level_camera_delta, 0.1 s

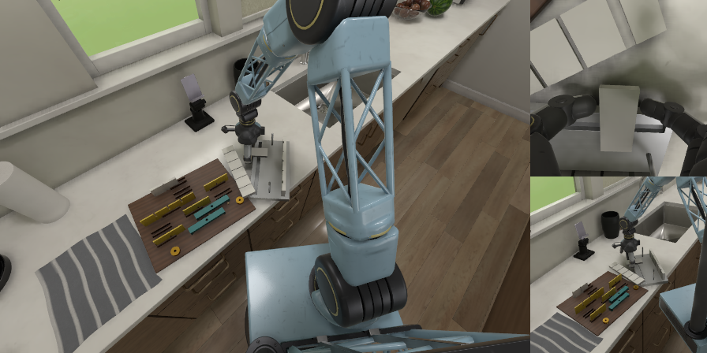R -66 739 620, 0 100 1, 6 -1 100, 51, tips 0 -39 160, 30 124 157, 0 36 163, -30 125 157. Camera 1677, 0 83 56, 100 0 0

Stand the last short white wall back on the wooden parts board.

R500506500t500500500i500500500m500500500r500501499
